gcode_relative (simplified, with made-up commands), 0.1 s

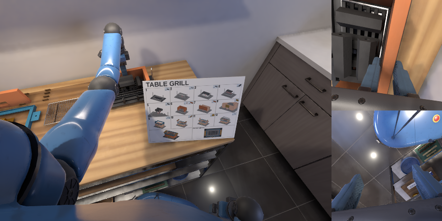R 174 -214 780, 0 0 -100, 0 100 0, 94. L 708 411 976, 0 0 -100, 86 51 0, 28. Base. Camera 102 17 1529, 57 14 -81, 24 -97 0

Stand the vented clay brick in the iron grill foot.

T2 G91 G1 X-0.3 Y1.0 Z10.6 A-0.2 B-0.3 C1.0 S27.7
